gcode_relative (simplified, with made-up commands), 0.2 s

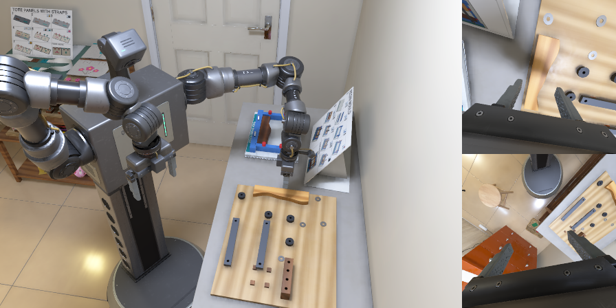R 364 -130 494, 0 0 -100, 0 100 0, 110. L 402 435 118, 0 0 -100, 55 -83 0, 66. Base. Camera 1041 -512 1282, -52 52 -67, 71 70 -1

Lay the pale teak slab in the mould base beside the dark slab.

T2 G91 G1 X0.7 Y0.0 Z-10.2 A0.0 B0.0 C0.0 S60.0
